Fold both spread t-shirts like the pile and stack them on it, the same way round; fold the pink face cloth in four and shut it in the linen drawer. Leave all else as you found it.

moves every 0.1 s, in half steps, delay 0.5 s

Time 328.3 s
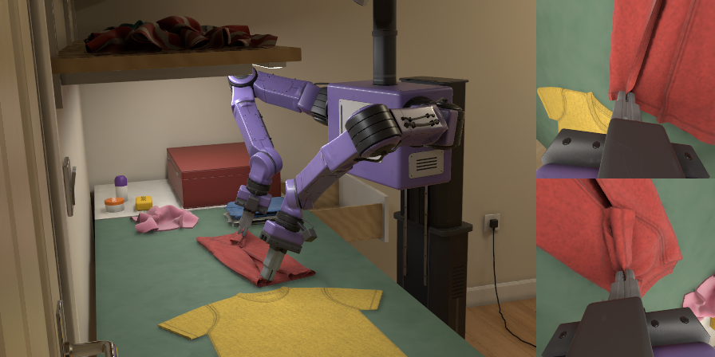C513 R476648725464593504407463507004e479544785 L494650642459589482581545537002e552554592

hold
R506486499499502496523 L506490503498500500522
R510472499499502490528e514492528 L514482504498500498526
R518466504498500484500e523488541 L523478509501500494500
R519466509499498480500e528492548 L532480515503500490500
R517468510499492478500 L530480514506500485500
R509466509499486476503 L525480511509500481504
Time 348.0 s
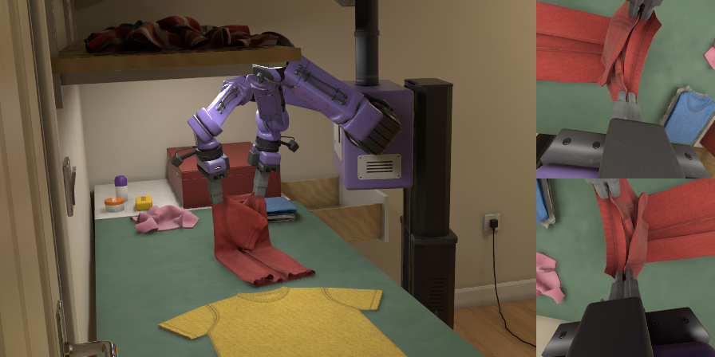C513 R463615696507597522544517412004e489542759 L490615709478597510462483591003e503517632

hold
hold
hold
hold
hold
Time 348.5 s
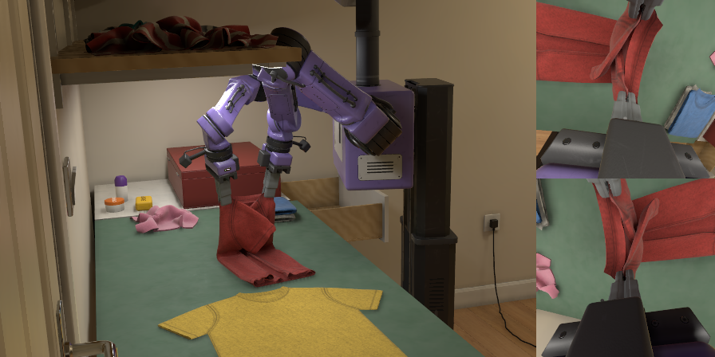C513 R468613684505597525544521413004e491541748 L496613697477597513462479590003e509515619

hold
hold
hold
hold
hold
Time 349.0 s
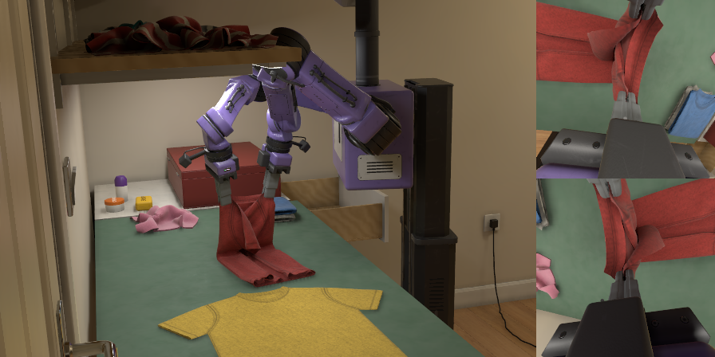C513 R468613684505597525544521413004e491541748 L496613697478597512462480590003e509515619

hold
hold
hold
hold
hold
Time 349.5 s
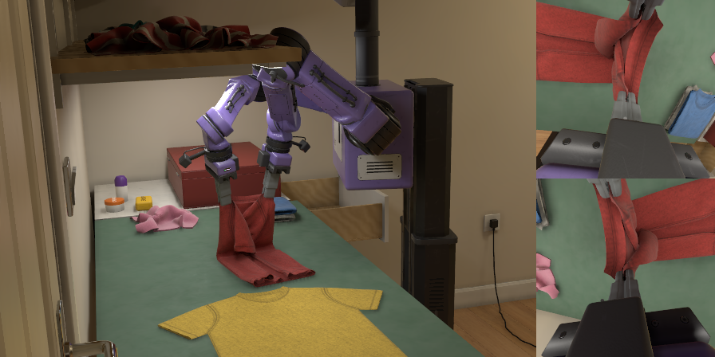C513 R468613684505597525544521413004e491541748 L496613697478597512462480590003e509515619

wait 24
R499500504500502500500 L500500502500502500500 B500500501
B500500503
R499500504 L499500504 B500500506
R499500504 L499498504 B500500508
R499500506502502500500 L499498506502502500500 B500500509
R498500512 L499498508 B500500510
R498500516500504500500 L500500512502504500500 B500500512
R495500520500504500500 L500500514500506500500 B500500513
R495498522500506500500 L500500516500506500500 B500500514
R495498523500506500500e493502523 L498500518500506500500 B500500516
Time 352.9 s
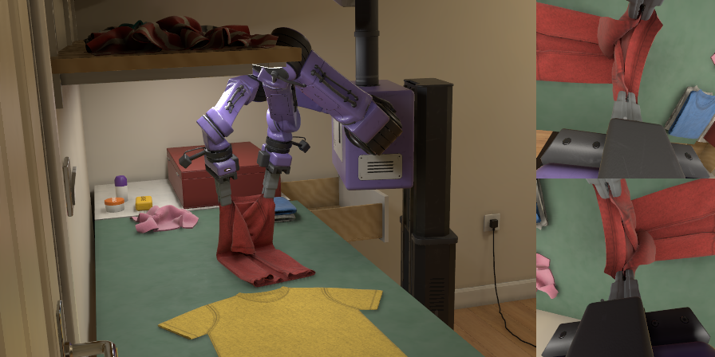C513 R468613683505597525544521413004e491541747 L496613696478597512461480590003e510515618

R494500525500508500500e492502527 L497500520500506500500 B500500517
R494500527500508500500 L497500522500508500500 B500500518
R494500531500508500500 L499500524500508500500 B500500519
R493500535500508500500 L498500526500510500500 B500500521
R493500537500510500500 L498500528502510500500e486508514 B500500522
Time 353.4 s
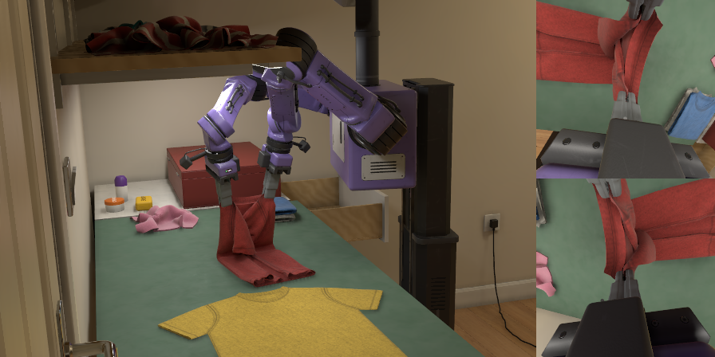C513 R469613681504597526546521414004e488540746 L496613695477597512460479589003e513515617

R493500539502510500500 L498498528502510500500e486510514 B500500523
R490500541502512500500 L496498530502510500500e484510516 B500500523
R490498543502512500500 L496500532500512500500e483508520 B500500523
R490498545500512500500 L495500534500512500500e483508524 B500500524
R489500547500512500500 L497500536500512500500e483508524 B500500525
